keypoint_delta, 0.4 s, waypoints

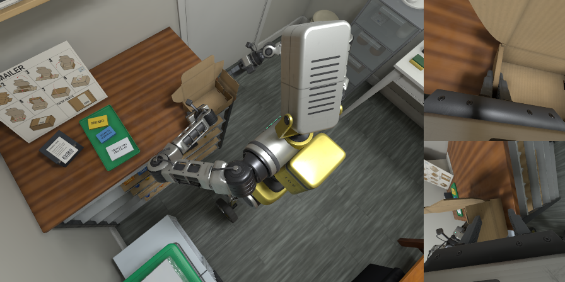R 150 958 717, -73 66 -18, 54 72 44, 59. L -58 1020 527, -41 76 50, 77 0 64, 9. Base. Camera 1921, 4 94 35, 100 -5 0

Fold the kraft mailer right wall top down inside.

R460507454494508527506504537 L499504499495500495509500507 B500500500
